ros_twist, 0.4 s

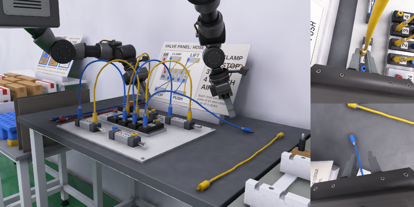R 627 -438 79, 26 -26 -93, -83 -56 -7, 30. L 569 -64 89, 8 -55 -83, -99 2 -10, 15. Camera -284 -935 345, 70 67 -23, 69 -72 1

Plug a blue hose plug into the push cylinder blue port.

right_twist: {linear: {x: 0.077, y: -0.025, z: -0.022}, angular: {x: -0.30, y: -0.06, z: 0.16}}
right_gripper: {position: 0.030}
left_twist: {linear: {x: -0.021, y: -0.086, z: -0.013}, angular: {x: -0.24, y: 0.18, z: 0.05}}
left_gripper: {position: 0.000}
